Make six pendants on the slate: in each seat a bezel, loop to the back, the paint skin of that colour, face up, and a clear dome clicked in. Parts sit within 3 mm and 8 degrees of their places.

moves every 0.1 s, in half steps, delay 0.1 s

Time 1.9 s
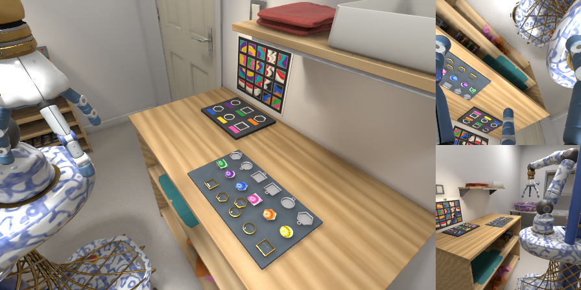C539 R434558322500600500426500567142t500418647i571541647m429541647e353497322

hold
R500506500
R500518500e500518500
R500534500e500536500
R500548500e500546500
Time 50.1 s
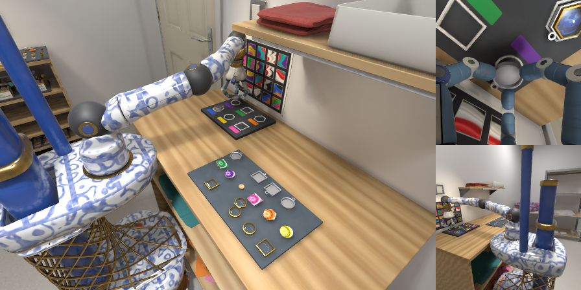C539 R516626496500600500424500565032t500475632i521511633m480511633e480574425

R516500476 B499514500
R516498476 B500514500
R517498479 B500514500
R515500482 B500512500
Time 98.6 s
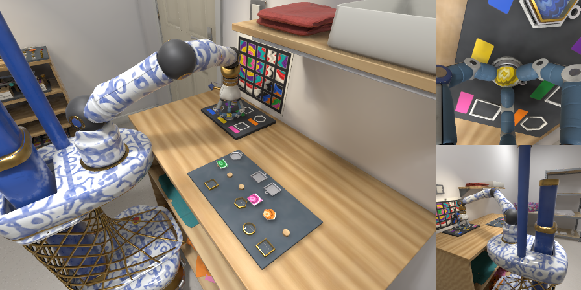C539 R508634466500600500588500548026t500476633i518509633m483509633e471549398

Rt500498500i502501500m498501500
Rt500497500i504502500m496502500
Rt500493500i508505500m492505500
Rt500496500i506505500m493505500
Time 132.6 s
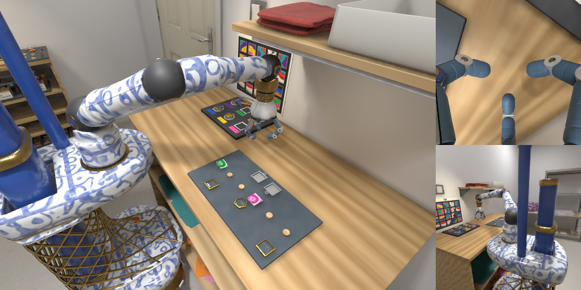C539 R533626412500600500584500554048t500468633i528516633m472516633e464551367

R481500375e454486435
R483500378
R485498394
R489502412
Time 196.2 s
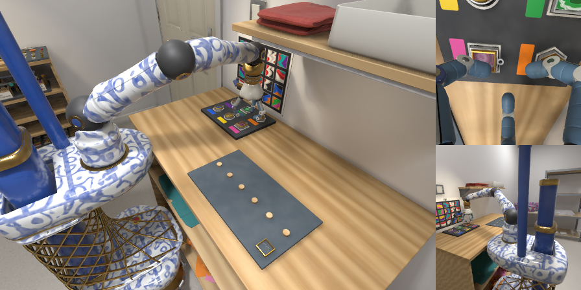C539 R528626445500600500599500515046t500469633i527516633m473515633e468546389

R499498373499488502500e468480421
R497500375499488502500
R497500375499488502500
R498500375497490501500
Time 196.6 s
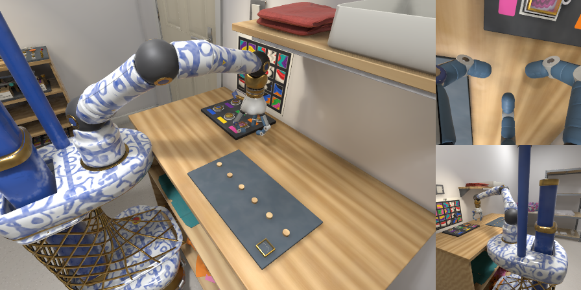C539 R527626419500600500597500524046t500469633i527516633m473515633e461543372

R499498373498490499500
R497498375500488500500
R497500375499488502500
R498500377497488501500
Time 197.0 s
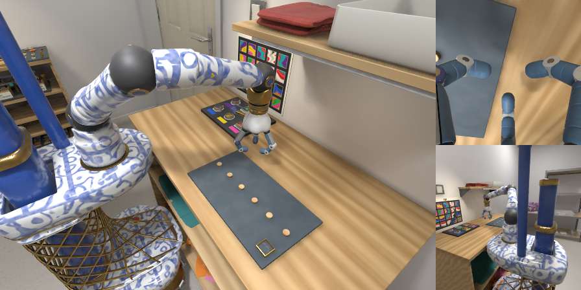C539 R526625396500600500595500531046t500469633i527516633m473515633e455543361

R498500375498488499500
R497498375500488500500
R497500375499488502500
R498500377497488501500
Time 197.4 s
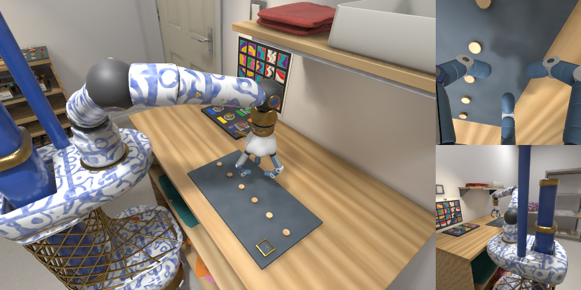C539 R525625366500600501591500541046t500469633i527516633m473515633e447547348

R497500375498488499500
R497500375498488499500
R496500376498490499500
R497498383498490499500
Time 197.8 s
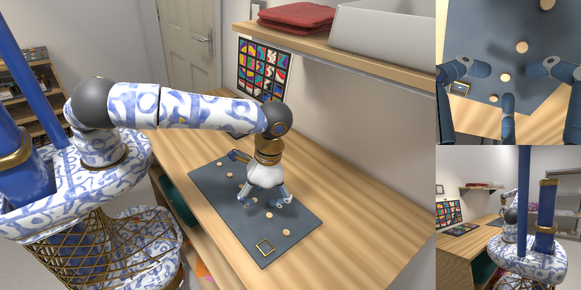C539 R524625340500600500587500549046t500469633i527516633m473515633e443553341

R498500399498490499500
R499504418498492499500
R500514451
R500522478
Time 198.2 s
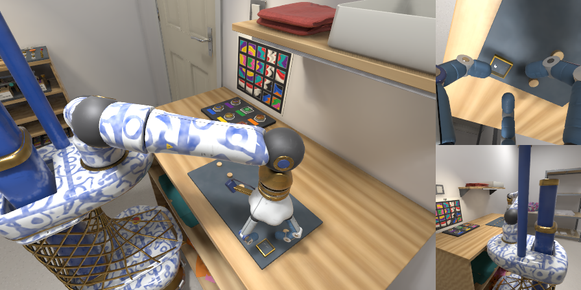C539 R523626320500600500584500554046t500469633i527516633m473515633e444559338

R502516494
hold
hold
hold
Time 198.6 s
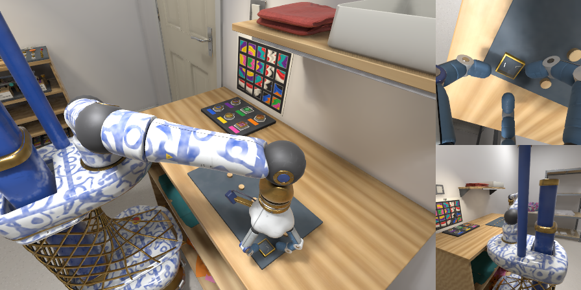C539 R523629318500600500584500554046t500469633i527516633m473515633e444560338

hold
R500520500502498501500
R500538500
R502536501
R500520500
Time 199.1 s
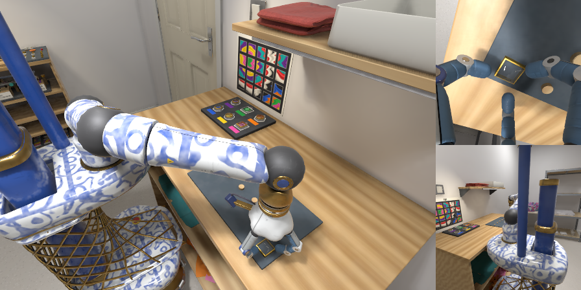C539 R523633318500600500584500555046t500469633i527516633m473515633e445562338

R500512500
R500508500
hold
hold
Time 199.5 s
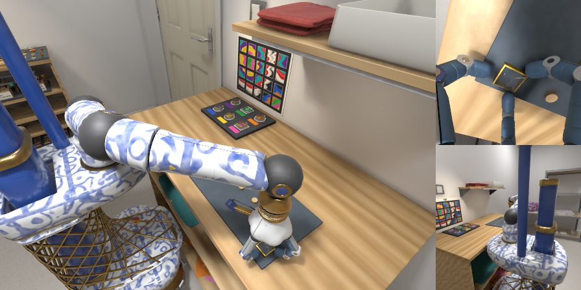C539 R523636318500600500584500555046t500469633i527516633m473515633e445564337

hold
Rt500504500i495497500m505497500
Rt500510500i490494500m510495500
Rt500507500m510495500
Rt500505500i495497500m505498500
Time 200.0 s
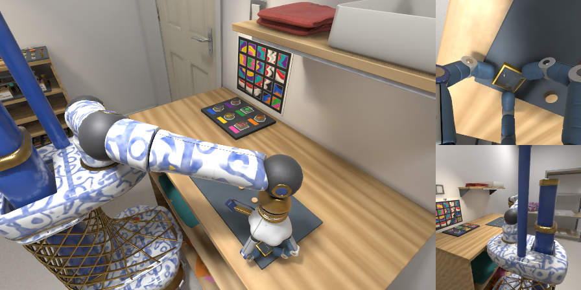C539 R523636319500600500584500555035t500475633i522512634m477512633e445564337

Rt500503500i499500499m500501499
hold
Rt500503499
Rt500499499i495498498m505498498
Rt500501498i491495496m509495496
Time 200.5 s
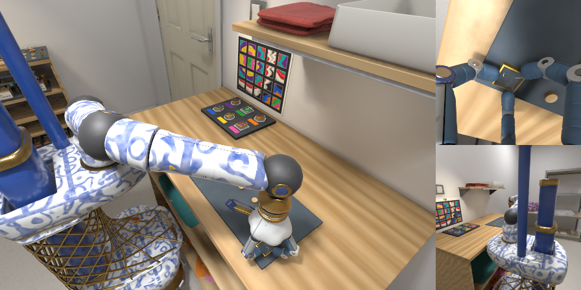C539 R523636319500600500584500555032t500479633i522512634m477513633e445563337

Rt500504497i488493493m512493494
Rt500504497i489495494m511495494
Rt500503498i490497495m510497496
hold
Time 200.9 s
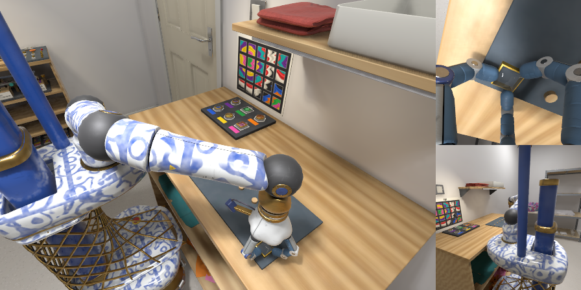C539 R523636319500600500584500555032t500478632i522511634m477511633e445563337

hold
R500482500
R500464506
R499454530
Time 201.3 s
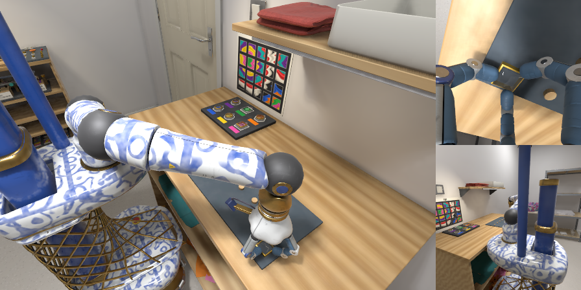C539 R523634319500600500584500555032t500478632i522511634m477511634e445563337

R500458556
R503468587
R503482610
R500494622e505460527
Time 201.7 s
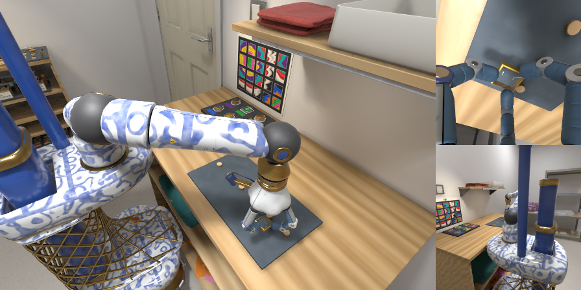C539 R524626336500600500584500555032t500478632i522511634m477511634e443554341

R502498625t500504498i489495494m511496494
R503500627i488495493m512495493
R503500627t500505497m513495492
R503500627m513495493
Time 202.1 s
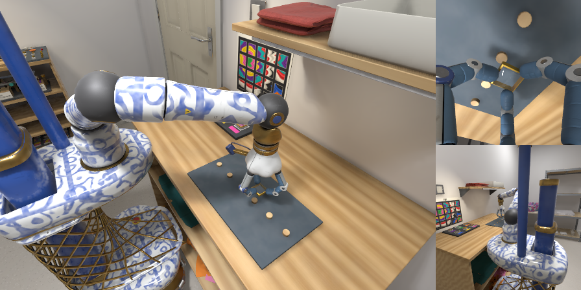C539 R524626359500600500584500555032t500478632i522511634m477511634e445549346

R502500625
R502500625t500504498i489496494m512496494
R502498625t500503499i490496495m511497495
R502500625m510497495
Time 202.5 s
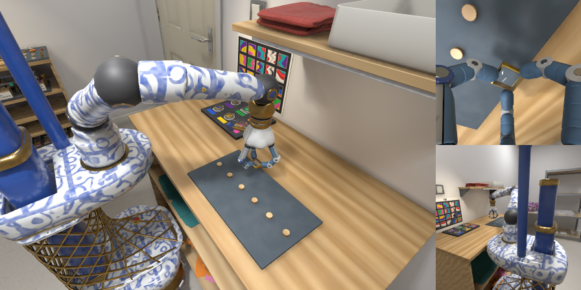C539 R525626385500600500584500555032t500478632i522511634m477511634e451545354

R502500625
R502500625
R502500625
R502500623
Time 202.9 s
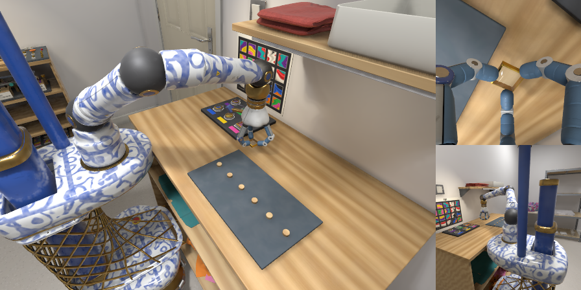C539 R526626412500600500584500555032t500478632i522511634m477511634e459545366

R502500625
R502500625
R503500625
R502500623500500500500
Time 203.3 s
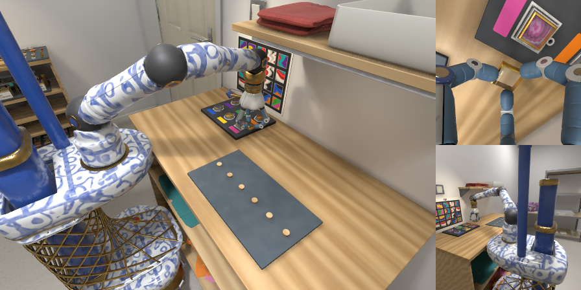C539 R527626441499600500584501555032t500478632i522511634m477511634e469548387

R502500625t500504498m512496494
R502500623t500505497i488495494m513496493
R503500617i488495493
R502500601
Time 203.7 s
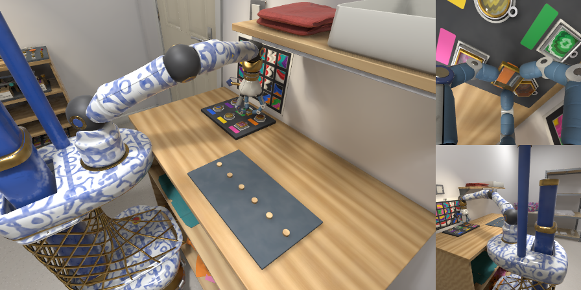C539 R528626467499600499584501555032t500478632i522511634m477511633e474555408

R500502584
R500506556t500504498i489496494m512496493
R501510530t500503498i490497495m510497494
R500508511
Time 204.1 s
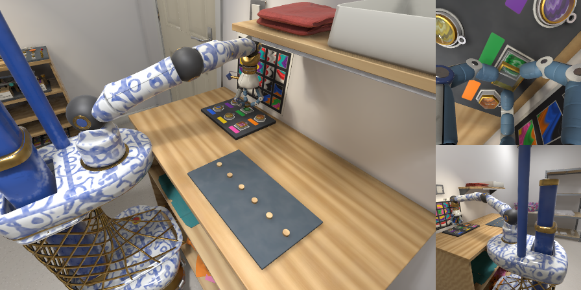C539 R528627479499600499584501555032t500478632i522511634m477511633e474560419

hold
R500500500t500503499
hold
hold
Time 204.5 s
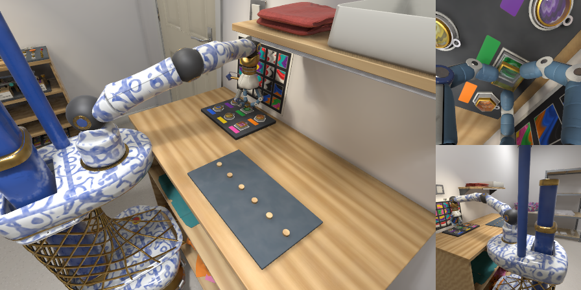C539 R528628480500600499584501555032t500478632i522511634m477511633e474561420

R504510500501502498500
R506520500501504496500
R504522500
R500514500
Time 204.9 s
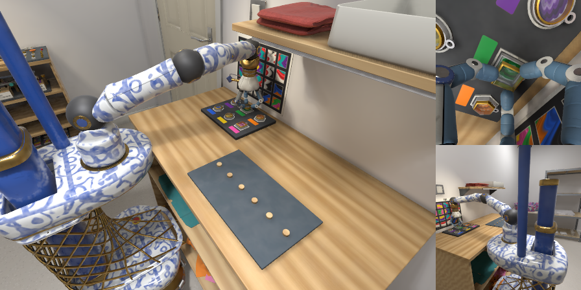C539 R529632480501600500585499553032t500478632i522511634m477511633e474562420

R500510500
R500508500
hold
hold
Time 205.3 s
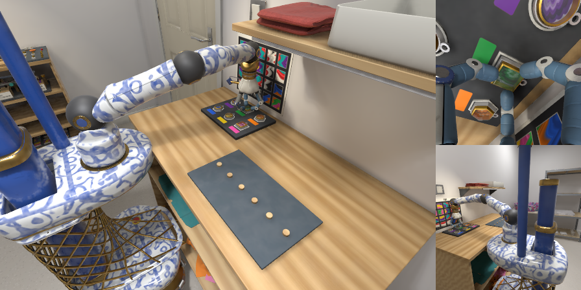C539 R529633480501600500585499553032t500478632i522511634m477511633e475562420

Rt500502499i493498497m508498497
Rt500501500i497499499m503499499
Rt500499500i501500500m499500500
Rt500498500i501501500m499501500
Rt500497500i502501500m498501500
Rt500497500i503502500m497502500
Rt500496500i503502500m498502500
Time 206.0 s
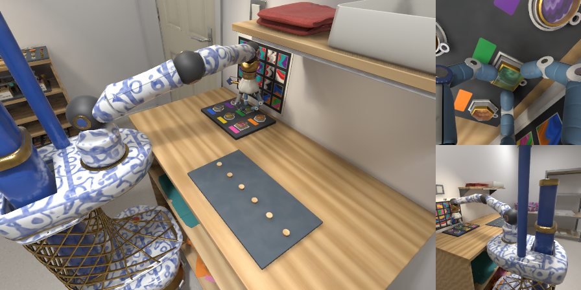C539 R529633480501600500585499553034t500477632i523511634m476512633e475562420

Ri501502499m500502499
hold
Rt500499500
Rt500499500
R500498500
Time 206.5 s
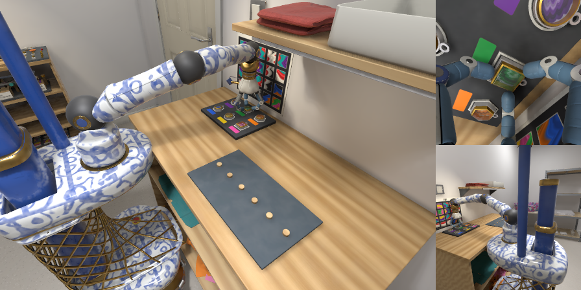C539 R529633480501600500585499553040t500473632i525514633m476514632e475562420

R501494498
R501488498
R499486497
R499490497
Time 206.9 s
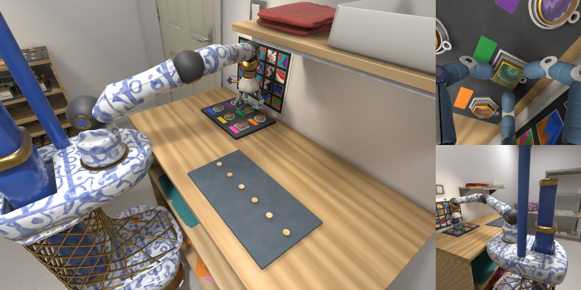C539 R529631480501600500585499553040t500472632i525514633m476514632e474561419

R501494498
hold
hold
Rt500503500i497499500m502499500
Rt500508500i492496500m507496500
